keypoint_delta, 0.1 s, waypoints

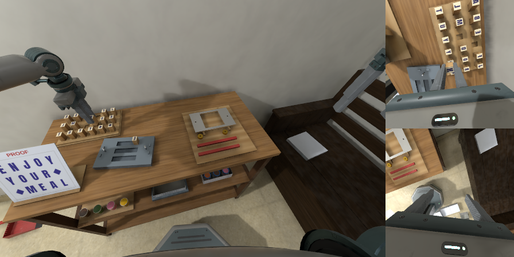R 450 258 285, 0 100 0, 97 0 -23, 102. L -454 463 456, -2 100 6, -18 -6 98, 23. Base. Camera 583, 0 76 65, 100 0 0

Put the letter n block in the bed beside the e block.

R500501500500499499500499502 L606504448507498502498500517 B500500500
